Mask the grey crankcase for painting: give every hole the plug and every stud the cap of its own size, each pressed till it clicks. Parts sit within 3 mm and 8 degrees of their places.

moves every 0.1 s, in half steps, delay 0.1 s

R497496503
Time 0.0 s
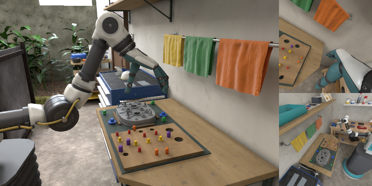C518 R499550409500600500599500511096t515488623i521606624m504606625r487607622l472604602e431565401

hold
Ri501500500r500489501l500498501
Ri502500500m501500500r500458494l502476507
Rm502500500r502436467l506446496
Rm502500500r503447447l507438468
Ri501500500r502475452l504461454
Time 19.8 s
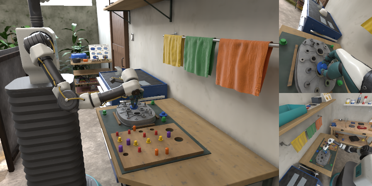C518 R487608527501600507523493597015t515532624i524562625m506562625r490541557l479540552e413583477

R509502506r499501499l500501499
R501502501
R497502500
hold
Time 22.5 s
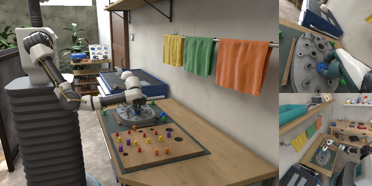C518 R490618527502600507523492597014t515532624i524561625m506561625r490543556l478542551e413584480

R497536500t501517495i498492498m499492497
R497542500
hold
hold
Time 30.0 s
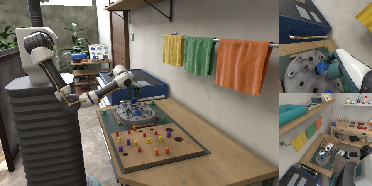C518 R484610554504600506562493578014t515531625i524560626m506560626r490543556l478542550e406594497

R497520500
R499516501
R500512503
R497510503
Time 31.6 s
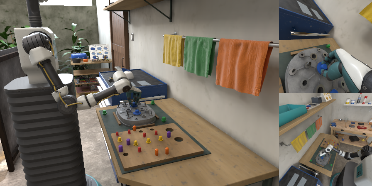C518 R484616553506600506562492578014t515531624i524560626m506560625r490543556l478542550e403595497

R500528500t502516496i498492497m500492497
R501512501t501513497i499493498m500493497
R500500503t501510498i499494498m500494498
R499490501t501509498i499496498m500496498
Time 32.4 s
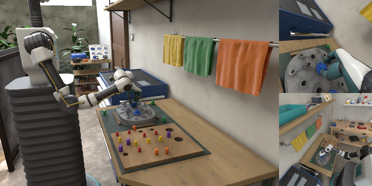C518 R484615554504600506562493578015t515530624i524560626m507560626r490543557l478541552e404595497

Ri499497499l500499502
Rm500498499r500499502l500499502
Rl501500502
Rt500506499i500498499r500500502
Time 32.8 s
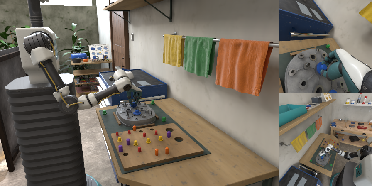C518 R484615554504600506562493578016t515529625i524560626m506560626r490541560l478540554e404595497

R499492501t501510498i499496499m500496499r500500501
R497486503t501511497m500495498r500501499l500500499
R497480503i499495499r500501497l500500498
R499476501
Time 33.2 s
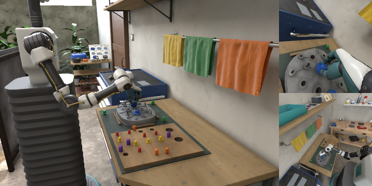C518 R484614554504600506562493578015t515530625i524560626m507560626r490542560l479540555e404595497

R499474501i499494498m499495498r500501497l500501498
R499476501l500501498
R499480501r500501498
R499486501t501511497
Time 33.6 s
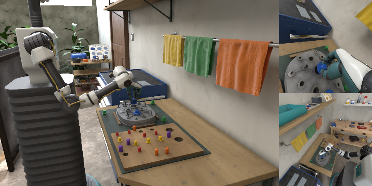C518 R484609554504600506562493578015t515530625i524560626m506560626r490543557l478541552e406594497

R497490503
hold
Rt500510498
hold
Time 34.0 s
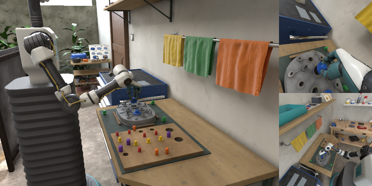C518 R484608554504600506562493578015t515530625i524560626m506560626r490543556l478541552e406593497

hold
R497510500
R497520500
R497524500
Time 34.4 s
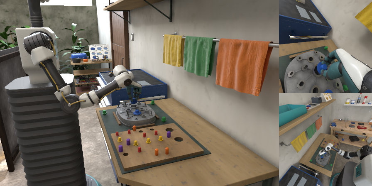C518 R484610553504600506562493578015t514530625i524560626m506560626r490543556l478541552e406594497

R497520503
R497516503
R497512503
R499508501
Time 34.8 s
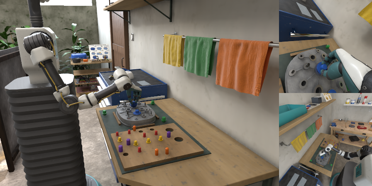C518 R484614554504600506562493578015t514530625i524560626m506560626r490543556l478541552e404595497

R499508501
Rt502511497i499496499
Rt502512497
hold
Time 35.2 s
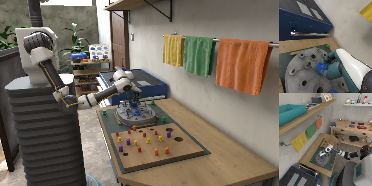C518 R484616554504600506562493578015t514530625i524560626m506560626r490543556l478541552e403595497

Ri499495498
Rl500501499
hold
R500498503
hold
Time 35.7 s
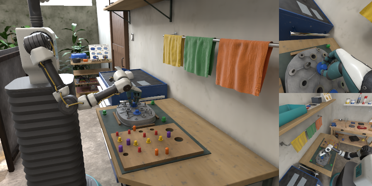C518 R484616554504600506562493578015t515530625i524560625m506560626r490543556l478542551e403595497

hold
R500506503t501515495i499494498m500494497
R499514501t502519493i499492497m500492496
R499524501t502520493
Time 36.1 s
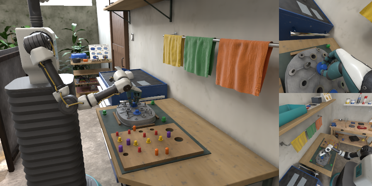C518 R484616554504600506562493578015t515530625i524559625m506559625r490543556l478542551e403595497

R499532501
R499540499t502519494i498491497m500491496
R499546499
R500548500
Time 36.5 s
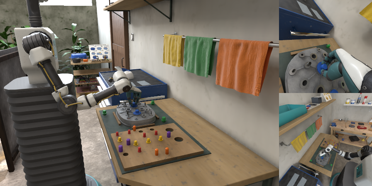C518 R484616553506600506562492578014t515531624i524559625m506560625r490543556l478542551e403595497

hold
hold
R499528501t501515497i498493498m499493497
R500512503t501512498i499494499m499494498
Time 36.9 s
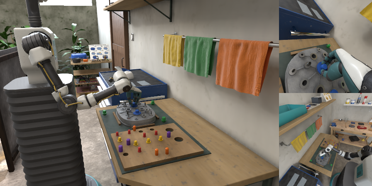C518 R484617553505600506562492578014t515530624i524559625m507560625r490543556l478542551e404595498

R500498503t501510499i499495499m499495499
R499490501t501509498i499496499m500496499l501499501
R499488501t501508498i499497499m500497499r500499501
Rt501507498i499497499r500499502l501499502
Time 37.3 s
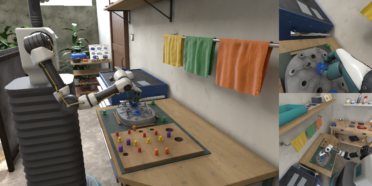C518 R484616554504600505562494578015t515530625i524559626m506560626r490543556l478542551e404595498

Rr500499502l500499502
Rt500506499i499498499m500497499r500499502l500499502
Rm500498499r500499502l500499502
Rr500499502
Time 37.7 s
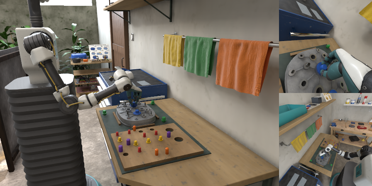C518 R484615554504600506562493578015t515529625i524559626m506560626r490542558l478541553e404595497

R500496503t500508498i500497499m500497498r500500502l501500502
R499490501t501512497i499495499m500495498r499500500l501500500
R499482501t501514496i499494498m500494497r500501498l500501498
R500476503
